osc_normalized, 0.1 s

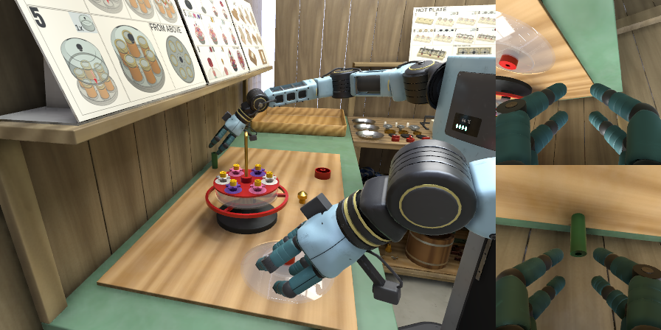R 596 -582 95, 64 -18 -74, 27 96 0, 31, tips 18 -24 131, 19 24 131, -19 23 131, -19 -24 131. L 609 150 147, 43 -52 -74, 77 64 0, 24, tips 18 20 131, 19 -20 131, -19 -20 131, -19 21 131. Base. Camera 731 470 427, -22 -91 -36, -97 23 -1

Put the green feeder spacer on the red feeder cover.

[0.028, -0.005, -0.039, 0.000, 0.000, 0.000, 0.44, 0.000, 0.000, 0.000, 0.000, 0.000, 0.000, 0.000, 0.000, 0.000, 0.000, 0.000, 0.000, 0.000, 0.000, 0.000, 0.000, 0.000, 0.000, 0.56, 0.000, 0.000, 0.000, 0.000, 0.000, 0.000, 0.000, 0.000, 0.000, 0.000, 0.000, 0.000, 0.000, 0.000, 0.000]
